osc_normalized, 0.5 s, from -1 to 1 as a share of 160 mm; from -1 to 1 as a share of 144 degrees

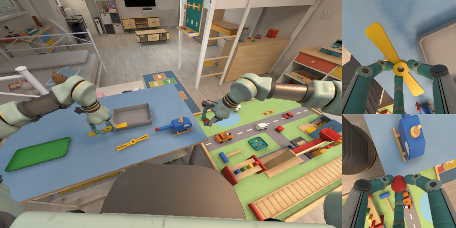R 475 -170 143, 12 32 -94, 90 -44 -3, 24, tips 0 -20 147, 18 10 146, -17 10 146. L 421 328 124, 0 0 -100, 93 37 0, 26, tips 0 26 147, 17 -10 146, -15 -10 146. Base. Camera 105 3 595, 67 2 -74, 3 -100 0

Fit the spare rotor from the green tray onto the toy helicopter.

[0.001, -0.004, -0.001, 0.000, 0.000, 0.000, 0.88, 0.000, 0.000, 0.000, 0.000, 0.000, 0.000, 0.000, 0.000, 0.000, 0.180, -0.743, 0.048, -0.003, 0.000, 0.001, 0.84, 0.000, 0.000, 0.000, 0.000, 0.000, 0.000, 0.000, 0.000, 0.000, 0.000, 0.000, 0.000]
